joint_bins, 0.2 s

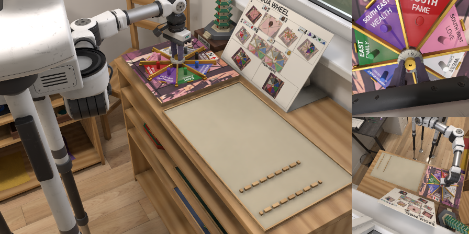R joints -89 87 90 75 93 90 166, 621 479 62, -1 0 -100, -47 88 0, 22. Torso joints 606. Base. Camera 243 -871 939, 19 74 -65, 96 -29 -4

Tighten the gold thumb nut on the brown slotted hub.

128 128 128 128 128 128 128 87 128 128 128 128
